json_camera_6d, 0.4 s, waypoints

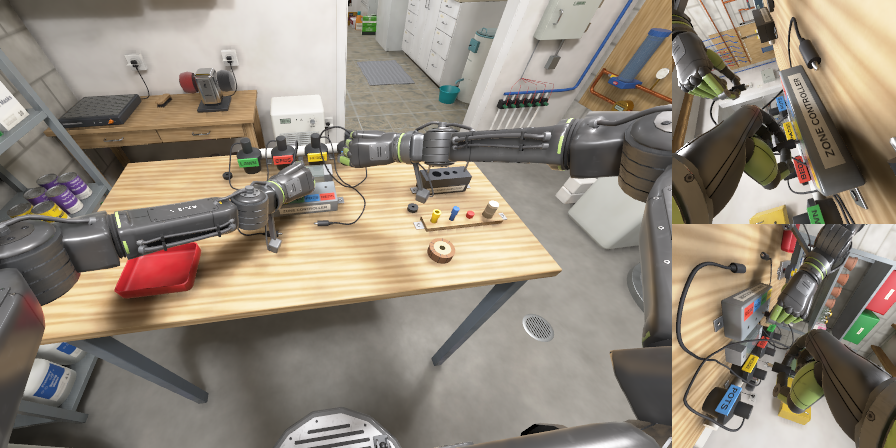R 38 -176 661, -34 -35 87, -94 23 -27, 3, tips 18 33 107, 19 56 108, 6 46 62, -10 43 56, -23 42 51. L -107 -115 699, -25 -36 90, -95 28 -15, 2, tips 18 -34 107, 19 -56 109, 7 -45 63, -10 -43 56, -22 -42 51. Base. Camera 506, 0 -67 -74
{"right": {"position": [0.038, -0.176, 0.661], "rotation": [0.112, 0.907, 0.407, -0.935, 0.234, -0.266], "gripper": 0.003, "thumb": [0.018, 0.033, 0.107], "index": [0.019, 0.056, 0.108], "middle": [0.006, 0.046, 0.062], "ring": [-0.010, 0.043, 0.056], "little": [-0.023, 0.042, 0.051]}, "left": {"position": [-0.107, -0.115, 0.699], "rotation": [0.194, 0.889, 0.415, -0.949, 0.277, -0.150], "gripper": 0.002, "thumb": [0.018, -0.034, 0.107], "index": [0.019, -0.056, 0.109], "middle": [0.007, -0.045, 0.063], "ring": [-0.010, -0.043, 0.056], "little": [-0.022, -0.042, 0.051]}, "base": [0.000, 0.000, 0.000]}

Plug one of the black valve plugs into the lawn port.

{"right": {"position": [0.038, -0.176, 0.661], "rotation": [0.112, 0.907, 0.406, -0.935, 0.235, -0.266], "gripper": 0.000, "thumb": [0.019, 0.044, 0.100], "index": [0.021, 0.042, 0.099], "middle": [0.006, 0.045, 0.061], "ring": [-0.011, 0.044, 0.055], "little": [-0.022, 0.042, 0.051]}, "left": {"position": [-0.109, -0.107, 0.707], "rotation": [0.287, 0.858, 0.425, -0.936, 0.346, -0.067], "gripper": 0.000, "thumb": [0.020, -0.057, 0.090], "index": [0.024, -0.030, 0.087], "middle": [0.007, -0.045, 0.063], "ring": [-0.010, -0.043, 0.056], "little": [-0.021, -0.042, 0.051]}, "base": [0.000, 0.000, 0.000]}
